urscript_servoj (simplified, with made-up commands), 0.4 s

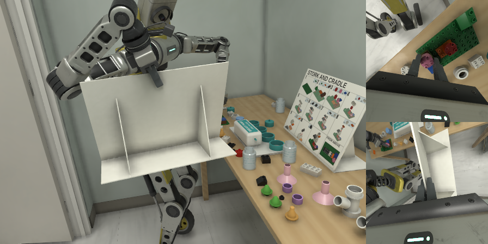R joints 106 111 -70 108 -54 115 -16, 219 -441 391, 12 45 -88, 50 -79 -34, 3. L joints 81 50 -121 129 -112 69 -122, 256 195 52, -13 6 -99, 44 90 0, 31. Torso joints 454. Base. Camera 521 -1142 552, -30 88 -36, 95 29 -9
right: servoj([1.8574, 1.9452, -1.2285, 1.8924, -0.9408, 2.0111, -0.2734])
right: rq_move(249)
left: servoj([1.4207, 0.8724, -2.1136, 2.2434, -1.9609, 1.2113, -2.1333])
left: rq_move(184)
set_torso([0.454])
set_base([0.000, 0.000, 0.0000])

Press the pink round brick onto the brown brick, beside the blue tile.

right: servoj([1.8570, 1.9426, -1.2268, 1.8900, -0.9377, 2.0127, -0.2702])
right: rq_move(254)
left: servoj([1.4016, 0.8673, -2.1207, 2.2258, -1.9795, 1.1970, -2.1353])
left: rq_move(207)
set_base([0.000, 0.000, 0.0001])
